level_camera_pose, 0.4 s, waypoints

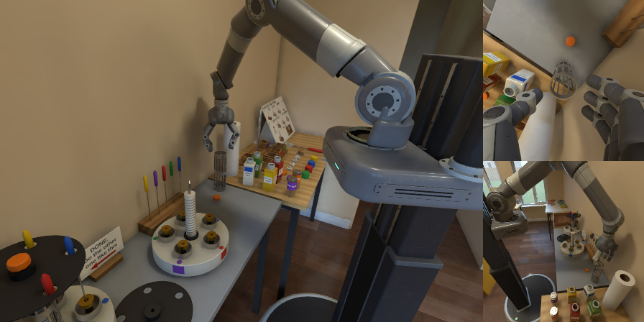R -70 445 1079, 0 100 0, -99 0 -12, 70, tips 0 -47 176, 30 45 178, 0 46 178, -30 45 178. Base. Camera 677, 2 44 90, 100 -5 0
R482611520500600500401500488070t500500500i500500500m500500500r500500500 B500500500

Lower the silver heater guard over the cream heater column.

R482621519500600500401500488070
